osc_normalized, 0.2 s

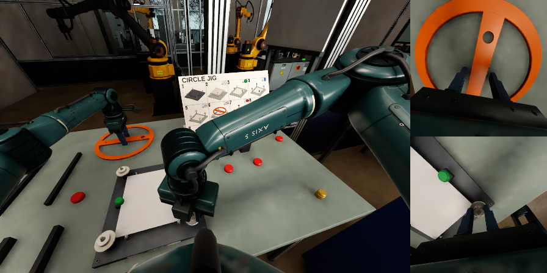R 263 32 910, 0 0 -100, -26 -97 0, 24. L 614 373 862, 0 0 -100, -97 -25 0, 50. Base. Head 0 38. Camera 115 0 1265, 79 0 -61, 0 -100 0

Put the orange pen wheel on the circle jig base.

[0.000, 0.000, 0.000, 0.000, 0.000, 0.000, 0.08, 0.000, 0.000, 0.000, 0.001, 0.000, -0.005, 0.80, 0.000, 0.000, 0.000, 0.000, 0.000]
